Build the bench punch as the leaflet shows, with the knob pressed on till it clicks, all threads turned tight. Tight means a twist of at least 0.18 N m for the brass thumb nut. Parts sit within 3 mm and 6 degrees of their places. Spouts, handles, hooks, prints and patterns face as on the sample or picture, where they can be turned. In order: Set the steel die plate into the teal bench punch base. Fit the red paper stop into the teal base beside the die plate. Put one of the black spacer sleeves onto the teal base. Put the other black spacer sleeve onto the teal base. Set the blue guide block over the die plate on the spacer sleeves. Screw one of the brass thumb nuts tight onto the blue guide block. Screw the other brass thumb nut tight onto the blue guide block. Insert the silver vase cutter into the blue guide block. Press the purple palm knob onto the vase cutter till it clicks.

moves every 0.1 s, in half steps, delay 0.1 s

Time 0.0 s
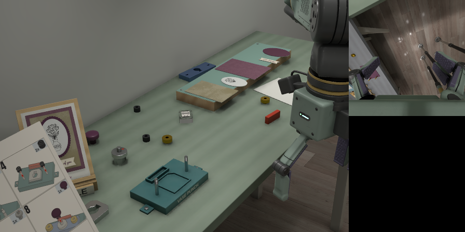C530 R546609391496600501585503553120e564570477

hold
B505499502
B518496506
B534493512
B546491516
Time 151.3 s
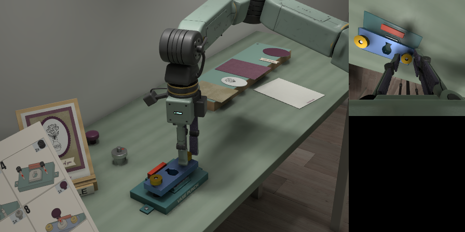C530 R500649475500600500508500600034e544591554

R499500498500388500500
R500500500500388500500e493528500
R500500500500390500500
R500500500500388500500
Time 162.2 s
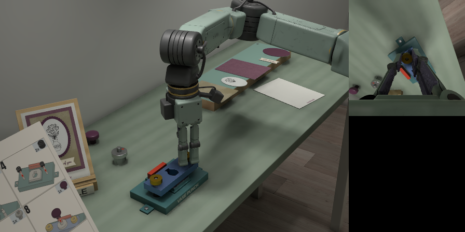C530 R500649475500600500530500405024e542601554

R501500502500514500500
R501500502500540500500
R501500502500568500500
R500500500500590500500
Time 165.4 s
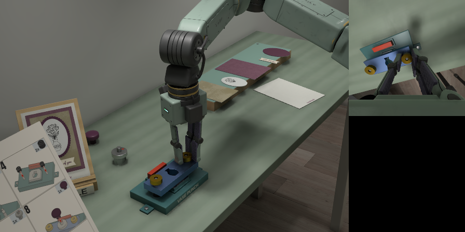C530 R500650475500600500588500548024e546580552

R501500502500582500500
R501500502502566499500
R501500502502538499500
hold
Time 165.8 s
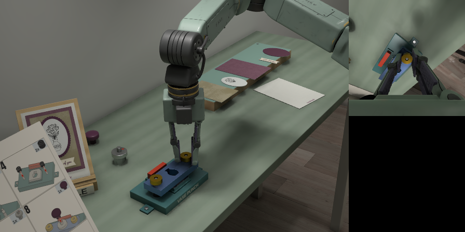C530 R500650475500600500600500490024e547579552

hold
hold
R501500502500500500510
hold
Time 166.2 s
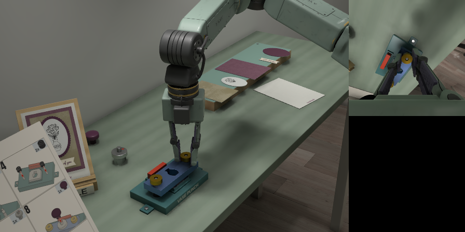C530 R500650475500600500599500487024e547579552

hold
hold
hold
hold
R500500500502484499500
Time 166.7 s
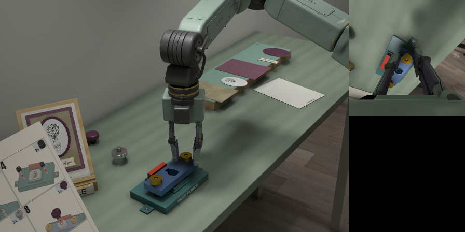C530 R500650475500600500599500488034e547579552

R499500498500458500500e494516502
R499500498500428500500
R500500500500404500500
R500500500500390500500
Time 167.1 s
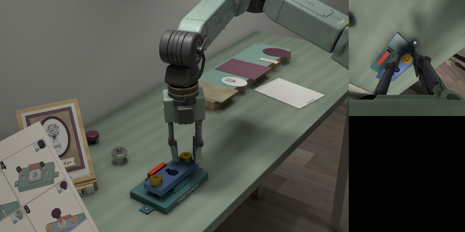C530 R500650475500600500597500524034e546583552

R500500500500386500500e492536506
R500500500500384500500
R500500500500380500500
R500500500500392500500
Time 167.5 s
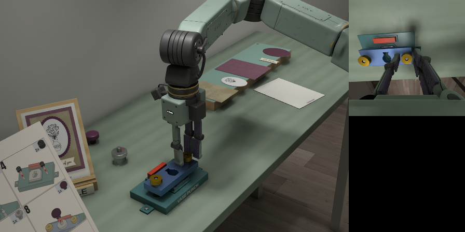C530 R500650475500600500550500587034e544590553

R500500500500410500500
R500500500500440500500
R500500500500472500500
hold
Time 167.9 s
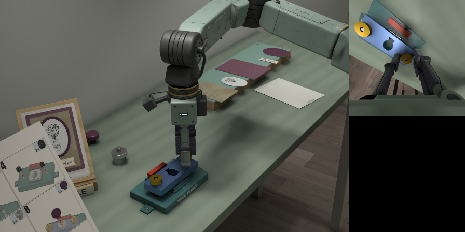C530 R500650475500600500496500600034e544592554

hold
R500500500500500500480
hold
hold
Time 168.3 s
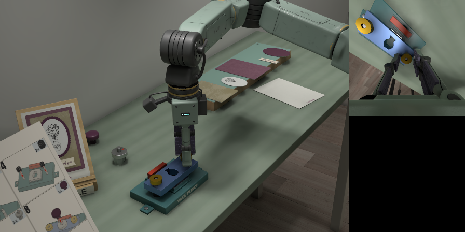C530 R500650475500600500495500600030e544592554

hold
hold
hold
hold
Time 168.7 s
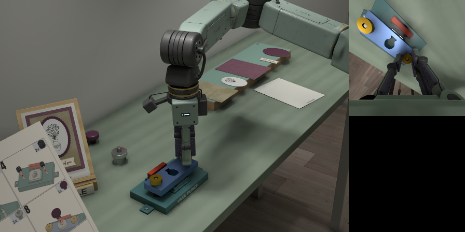C530 R500650474500600500495500600024e543592554

hold
R500500503500512500500
R500500503502530499500
R500500503502552499500
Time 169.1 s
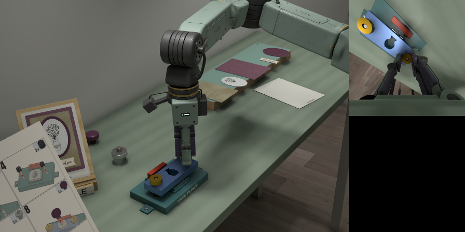C530 R500650474500600500497500600024e544592554

R500500503500572500500
R500500503500582500500e504484499
R500500503500584500500
R500500503500578500500
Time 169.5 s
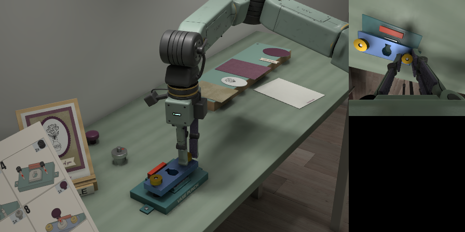C530 R500650475500600500541500591023e544589553

R501500502502568499500
R501500502502546499500
R501500502500522500500
R501500502500508500500
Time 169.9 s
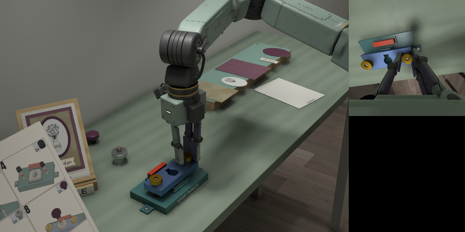C530 R500650475500600500578500563023e545586553

hold
hold
R501498502502526499500e500498500
R501498502502552499500
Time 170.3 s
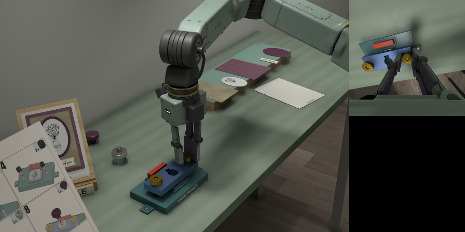C530 R500650475500600500579500561023e545586553

R501498502500576500500
R501498502500590500500
R501498502500586500500
R502498499502568499500
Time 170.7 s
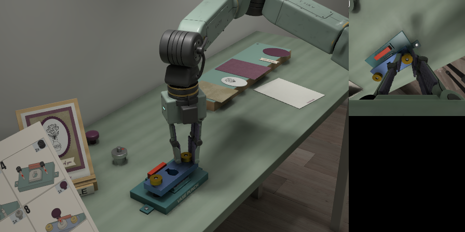C530 R500650475500600500599500512024e546581552

R500498500502542499500
hold
hold
hold
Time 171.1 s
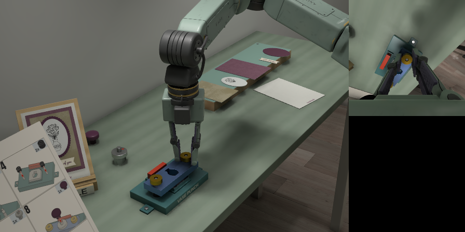C530 R500650475500600501599500490024e546579551

R499498498500504500510
hold
hold
hold
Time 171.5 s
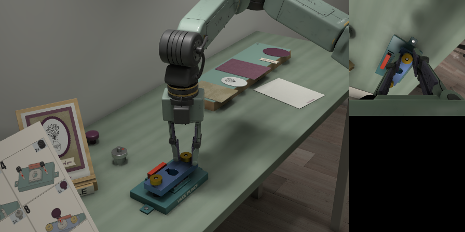C530 R500649475500600501599500488034e546579551

hold
hold
R500500500500488500500
R500500500500466500500
R500500500500440500500e496524508
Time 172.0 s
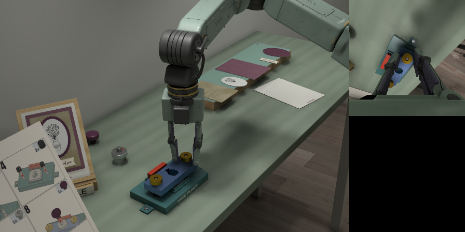C530 R500650475500600501600500491034e546579551

R500500500500418500500
R500502500500408500500
R500502500500404500500
R502500499499402498500
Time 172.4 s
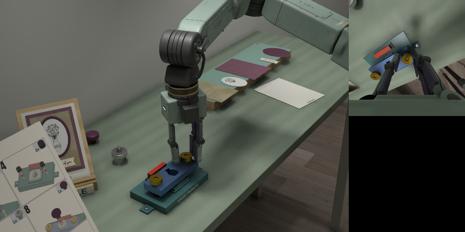C530 R500650475500600501587500550034e545585553

R500500500499404498500
R500500500500404500500
R500500500500402500500
R500500500500410500500e495526503
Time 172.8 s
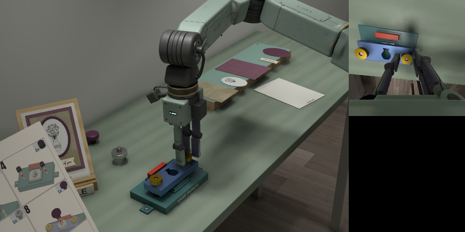C530 R500650475500600500535500594034e544590553

R500500500500424500500
R500500500500450500500
R500500500500476500500
R500500500500494500500
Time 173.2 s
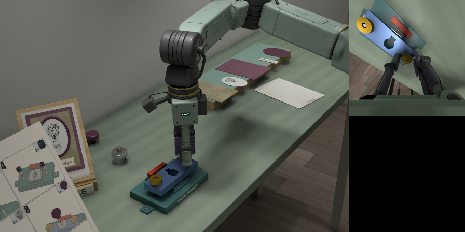C530 R500650475500600500491500600034e543593554

hold
R500500500500500500480
hold
hold
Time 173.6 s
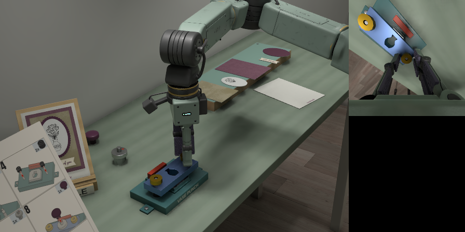C530 R500650475500600500488500599030e543593554

hold
hold
hold
hold
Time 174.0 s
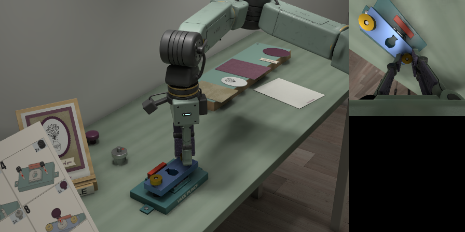C530 R500650475500600500488500599024e543593554

hold
R500500503500512500500
R500500503500532500500
R500500503500558500500
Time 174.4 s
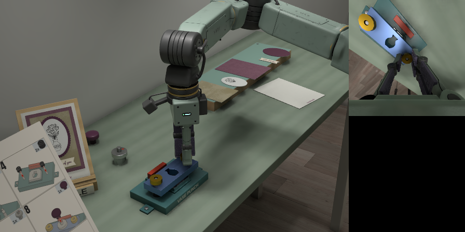C530 R500650474500600500492500600024e543592554

R501500502500580500500
R503498500500592500500
R503498500502600499500
R500498503502588499500e503482498
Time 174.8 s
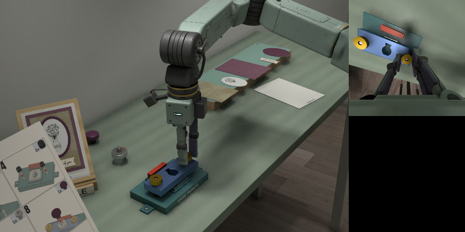C530 R500650475500600500537500593024e544589553

R500498503500572500500
R501498502500552500500
hold
R502498499500508500500
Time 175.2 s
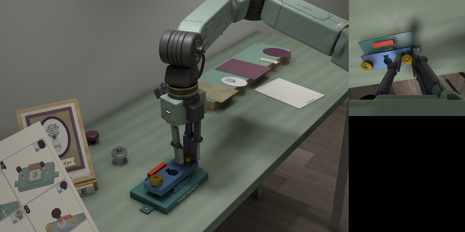C530 R500650475500600500579500562024e545586553

hold
hold
R502498499500526500500
R502498499500552500500
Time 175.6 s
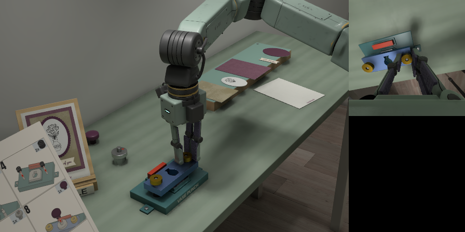C530 R500650475500600500582500557024e545586553

R502498499500580500500
R500498500500592500500
R501498502500586500500e506480498
R501498502500570500500
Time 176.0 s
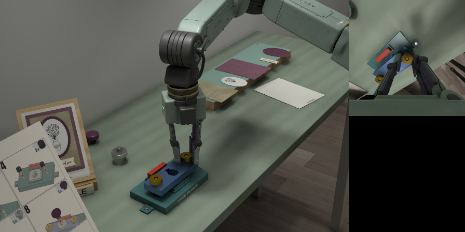C530 R500650475500600500600500504024e546581552

R500498500500540500500
hold
R499498498500506500500
hold
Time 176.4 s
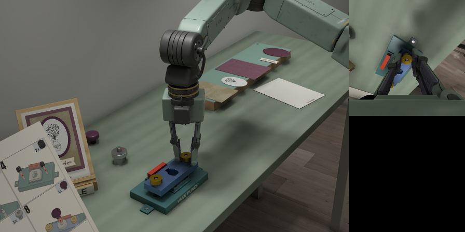C530 R500650475500600500599500487023e546580552

hold
R499498498500502500510
R499498498500502500508
hold
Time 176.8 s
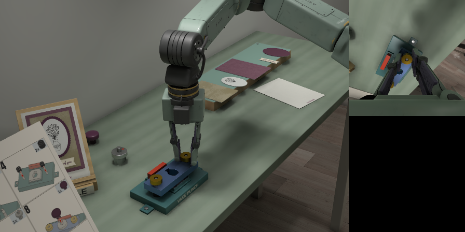C530 R500650475500600501599500487029e546580551

hold
hold
hold
hold
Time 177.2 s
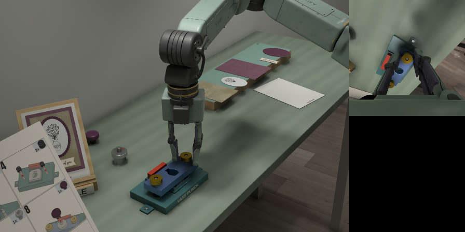C530 R500650475500600501599500486033e546580551

hold
hold
R500494500
R500486500
R500474503
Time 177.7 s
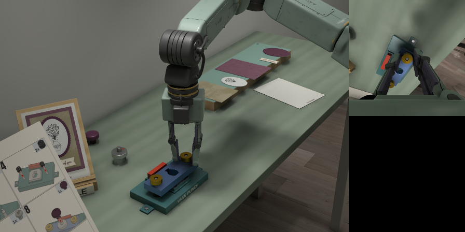C530 R500649475500600501599500486032e546579551

R496466505
R485466513500496500500
R472472522500490500523
R453492533500488500500
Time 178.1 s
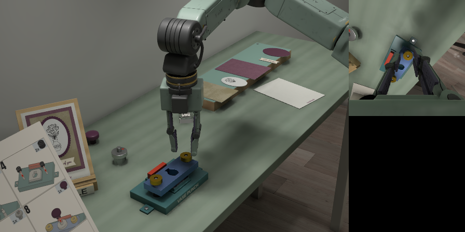C530 R498642477500600500599500488032e548577552

R436508540500488500500
R419516542500488500500
R409514537500488500500
R404500531500492500500
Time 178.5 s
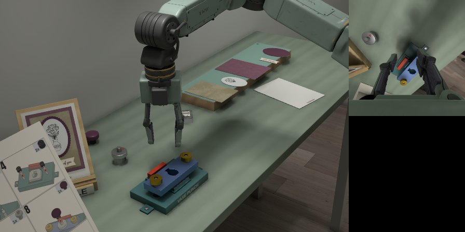C530 R484643485501600500600499497055e544582550

R405484525501494502500
R416476520501494502500
R430476515
R451486510500498503500
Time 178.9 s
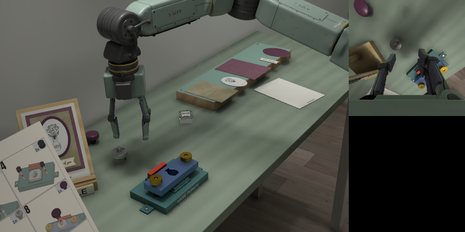C530 R466640490501600500600499502055e537583542

R466498507500498503500
R483510504
R494512502
R500510503
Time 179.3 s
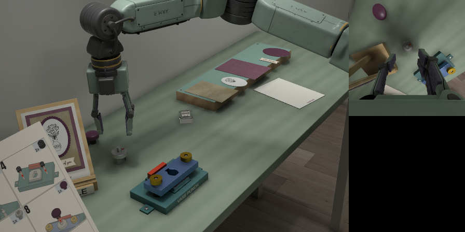C530 R459640491501600500600499503055e535584539

R501506502
R500504500
R500502500
hold
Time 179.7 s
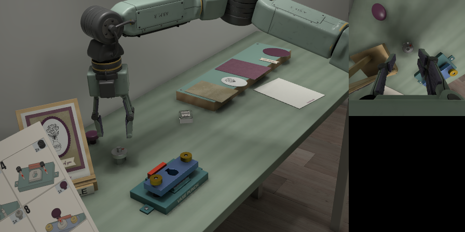C530 R459642491500600500600500503055e535585540

hold
R502506499
R503516500500498500500
R504530502500496500500
R504538502500494500500e500524510
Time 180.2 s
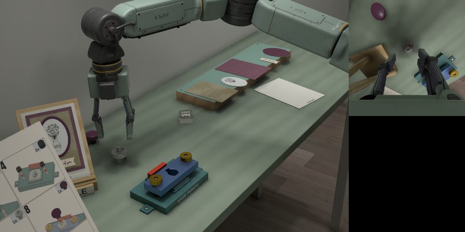C530 R460644492500600500600500504055e536586541

R504542502
R503540505
R502536506
R500532507
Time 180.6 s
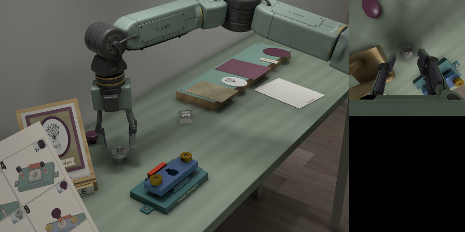C530 R461651492500600500600500506055e536590542

R499524506
R500516503
R500506500500498500500
R500502500
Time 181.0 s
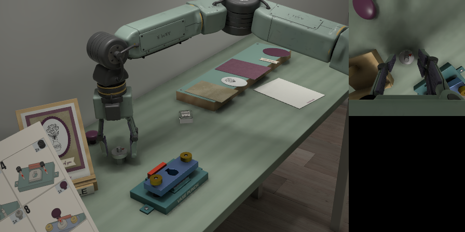C530 R460657493500600500600500506055e535593543

hold
R500500500500500500472
hold
hold
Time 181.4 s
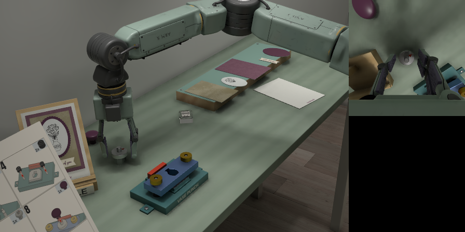C530 R460657493500600500600500507053e535593543

hold
hold
hold
hold
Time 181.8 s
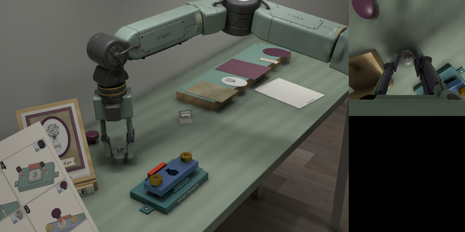C530 R460657493500600500600500507037e535593543

hold
hold
hold
R500494500
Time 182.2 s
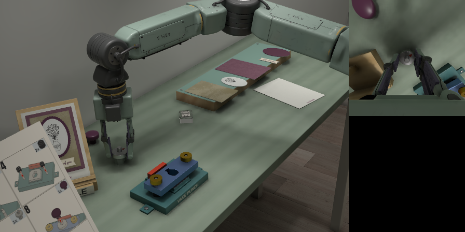C530 R460657493500600500600500507036e535593543

R500486500
R500470500
R503460498501498502500
R511454495501494504500
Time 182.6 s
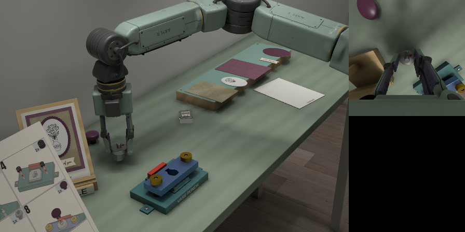C530 R461652493500600500600500507036e536590543

R518456490499488506500
R528462485500478507500
R537470479500472510500
R542480476501468512500
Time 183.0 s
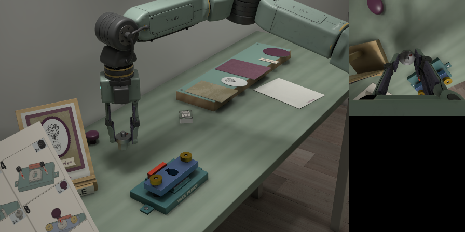C530 R466644490494600500598506521036e540585547

R546482475502464513500
R548484474503462515500
R545484473502464513500
R540490474502464510500
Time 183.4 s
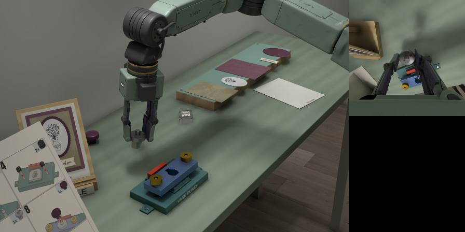C530 R476641485483599499588515546036e546582553

R533492474506464508500
R526496477506462505500
R518496477507462503500
R513500481506462501500
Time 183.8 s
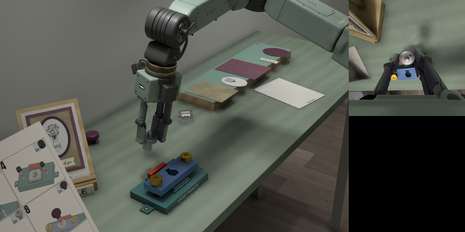C530 R481640480479598498572517567036e548581554

R511502480507462500500
R511502480507462500500
R511502480507460500500e489512495
R512500482506462498500
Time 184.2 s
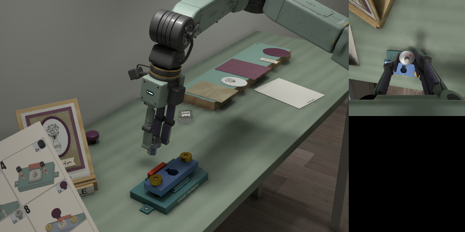C530 R483640476480598498553513584036e546582553

R512498479507462495500
R514496478507464493500
R515494480509464491500
R515492480508464490500
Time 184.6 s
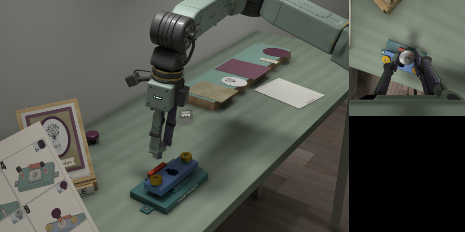C530 R486640471485599498526506596036e543583550

R515492480506464488500
R515494480505462487500
R515494480505464487500
R513496481505466489500
